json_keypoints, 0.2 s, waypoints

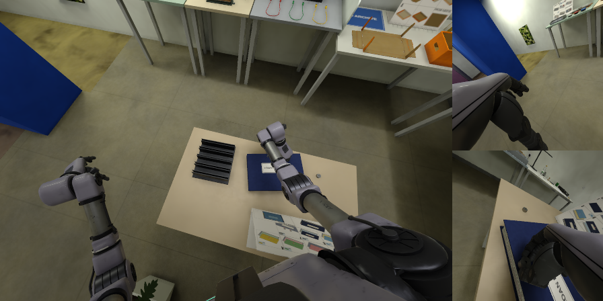R 375 -444 829, 1 0 -100, -92 -39 -1, 21, tips 13 27 124, 22 63 125, 5 64 126, -12 42 56, -28 39 52. L 575 432 1047, 14 -6 -99, -92 -39 -11, 96, tips 15 12 123, 26 -105 124, 5 -106 125, -16 -106 122, -40 -102 103. Base. Camera 212 -21 1702, 34 -14 -93, -37 -93 0
{"right": {"points": [373.7, -444.5, 948.6, 393.6, -436.2, 828.8, 355.7, -452.5, 828.5], "thumb": [12.8, 27.3, 124.1], "index": [21.9, 63.1, 124.8], "middle": [5.0, 63.9, 125.6], "ring": [-11.7, 41.9, 56.1], "little": [-27.6, 39.4, 51.7]}, "left": {"points": [558.8, 438.8, 1165.7, 522.4, 409.1, 1040.9, 628.6, 454.1, 1053.2], "thumb": [15.0, 12.0, 123.1], "index": [25.9, -105.5, 124.4], "middle": [5.0, -106.2, 125.3], "ring": [-16.1, -106.3, 121.7], "little": [-39.7, -102.0, 103.2]}, "base": [0.0, 0.0, 0.000]}

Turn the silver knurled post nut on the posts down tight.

{"right": {"points": [374.5, -442.8, 947.6, 397.4, -425.1, 827.9, 353.3, -459.8, 827.4], "thumb": [13.8, 19.3, 124.1], "index": [22.9, 74.2, 124.8], "middle": [5.0, 74.9, 124.6], "ring": [-11.7, 40.9, 61.1], "little": [-27.6, 38.4, 55.7]}, "left": {"points": [558.8, 439.1, 1166.0, 522.4, 409.4, 1041.3, 628.6, 454.4, 1053.5], "thumb": [15.0, 11.9, 123.1], "index": [25.9, -105.4, 124.4]}, "base": [0.0, -0.1, 0.000]}
